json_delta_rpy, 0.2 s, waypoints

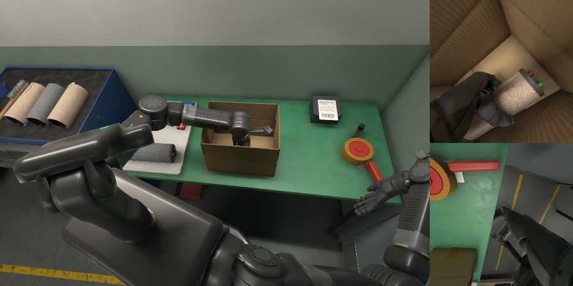R 432 -409 153, 4 90 -43, -22 -41 -88, 27, tips 56 104 75, 26 141 100, 4 150 106, -18 145 98, -40 123 85. L 436 -19 44, -50 -16 -85, -81 -26 53, 70, tips 16 -2 124, 20 -87 125, 4 -87 125, -12 -87 121, -27 -86 109. Base. Camera -4 -224 945, 42 33 -84, 46 -88 -12

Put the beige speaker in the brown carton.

{"right": {"position": {"x": 0.8, "y": 0.6, "z": -0.1}, "rotation": {"roll": 0.0, "pitch": 0.1, "yaw": 0.0}, "index": {"index_x": 0.3, "index_y": 2.6, "index_z": -3.8}, "middle": {"middle_x": 0.0, "middle_y": 3.3, "middle_z": -4.3}, "ring": {"ring_x": -0.3, "ring_y": -0.3, "ring_z": 0.1}, "little": {"little_x": 0.1, "little_y": -0.5, "little_z": 0.1}}, "left": {"position": {"x": 0.8, "y": 0.7, "z": -0.6}, "rotation": {"roll": 0.4, "pitch": -0.1, "yaw": -0.1}, "grip": 0.87, "thumb": {"thumb_x": -1.0, "thumb_y": 8.1, "thumb_z": -0.5}, "index": {"index_x": 0.5, "index_y": -9.5, "index_z": 0.0}, "middle": {"middle_x": 0.0, "middle_y": -10.0, "middle_z": 0.0}, "ring": {"ring_x": 0.0, "ring_y": -9.5, "ring_z": 0.0}, "little": {"little_x": 0.0, "little_y": -10.7, "little_z": -2.9}}, "base": {"forward": -0.1, "left": 0.0, "turn_left": 0.0}}
